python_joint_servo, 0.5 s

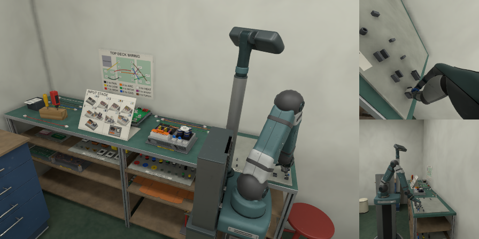R joints -64 22 138 -26 -29, 262 412 42, 35 6 -93, 5 99 9, 0, tips 15 38 125, 17 54 126, 7 43 69. Torso joints 608. Base. Camera -9 -736 867, -27 85 -45, 94 33 4
arm.servo_j([-1.121, 0.379, 2.416, -0.457, -0.504])
arm.gripper.move(0.000)
arm.move_thumb(0.015, 0.038, 0.125)
arm.move_index(0.017, 0.054, 0.126)
arm.move_middle(0.007, 0.043, 0.069)
torso.move(0.608)
base.move(0.000, 0.000, 0.000)

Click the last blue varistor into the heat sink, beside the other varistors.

arm.servo_j([-1.117, 0.255, 2.379, -0.297, -0.500])
arm.move_thumb(0.016, 0.047, 0.122)
arm.move_index(0.018, 0.044, 0.123)
arm.move_middle(0.007, 0.043, 0.064)
